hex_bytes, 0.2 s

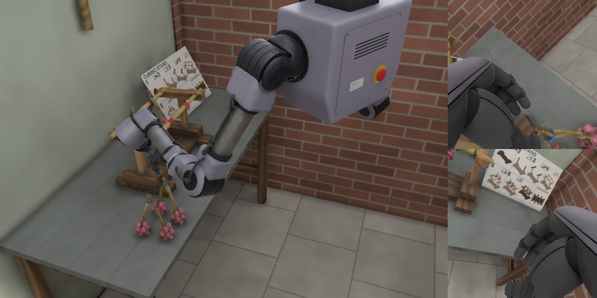R 246 761 1616, -1 100 -2, -68 1 73, 30, tips 15 24 124, 22 69 125, 5 69 125, -13 70 122, -33 70 110. L -244 890 1204, 0 100 0, -54 0 -84, 34, tips 15 -22 125, 23 -71 125, 5 -71 125, -13 -72 122, -33 -72 110. Base. Camera 1121, -2 56 83, 100 3 0

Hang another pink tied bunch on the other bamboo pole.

800800800800800800AFD8008008008008008008008008008008008008008008007FE805963800800800A47800800800800800800800800800800800800800800800800800800
